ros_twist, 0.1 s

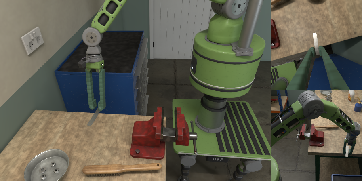R 672 356 35, 3 23 -97, 99 -14 0, 20. Camera 365 1061 646, 13 -80 -58, -99 -13 -5

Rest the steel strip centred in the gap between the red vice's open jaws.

twist: {linear: {x: -0.013, y: -0.084, z: -0.024}, angular: {x: 0.44, y: -0.07, z: -0.02}}
gripper: {position: 0.042}
